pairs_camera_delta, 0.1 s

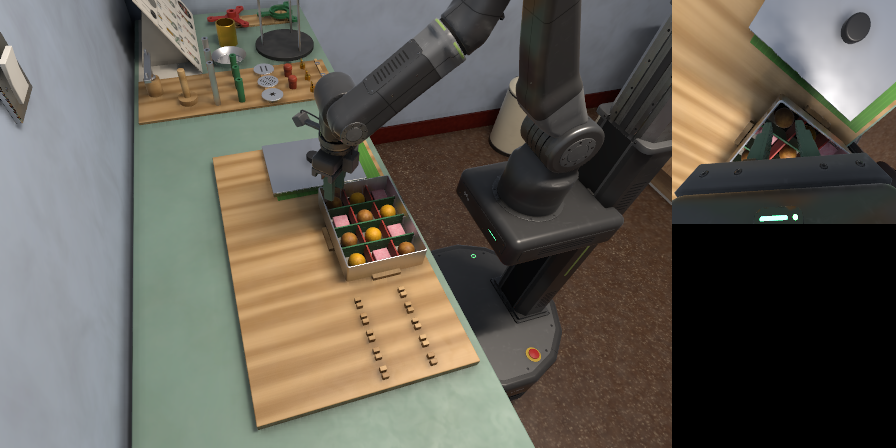R -4 -76 921, -3 64 77, 49 -66 57, 32. Base. Camera 749, 3 -64 -77

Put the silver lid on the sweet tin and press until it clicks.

position x=-3 y=-22 z=-8 rotation rx=+0.2 ry=-4.3 rz=-5.3 | base forward=+0 left=+0 turn_left=+0.0
